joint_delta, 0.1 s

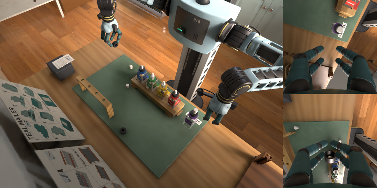R joints 113 65 -97 111 -76 99 48, 430 -272 1026, 0 0 -100, -100 0 0, 5, tips 19 -13 128, 19 9 127, -19 23 131, -19 -21 130. L joints 127 74 -113 106 -77 100 -132, 430 363 1026, -1 0 -100, -95 -30 1, 30, tips 18 23 131, 19 -23 131, -19 -24 132, -19 23 131. Torso joints 651. Base. Camera 867 397 1659, -40 -40 -83, -71 70 1

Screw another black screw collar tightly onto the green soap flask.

R501502501504500500502499t500501499i500500500m500485495r500513496 L502503501503500501501501t500501500i500499500m500500500r500501500 B533497500
